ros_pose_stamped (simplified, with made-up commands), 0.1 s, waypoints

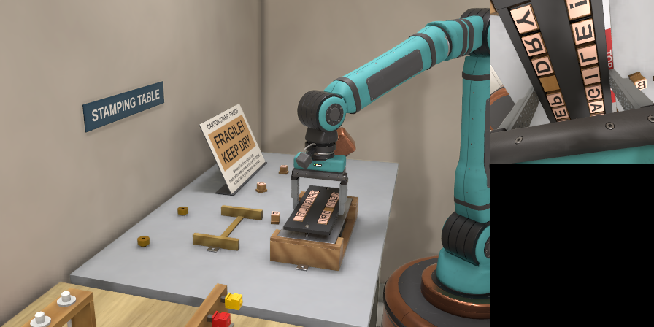R 562 302 79, 0 0 -100, 95 -32 0, 96. Camera 714 1428 527, 1 -96 -29, -100 -1 -1
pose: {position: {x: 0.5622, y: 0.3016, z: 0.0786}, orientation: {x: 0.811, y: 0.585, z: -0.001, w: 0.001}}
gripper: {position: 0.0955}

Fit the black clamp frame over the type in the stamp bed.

pose: {position: {x: 0.5622, y: 0.3018, z: 0.0708}, orientation: {x: 0.811, y: 0.585, z: 0.000, w: 0.001}}
gripper: {position: 0.0870}
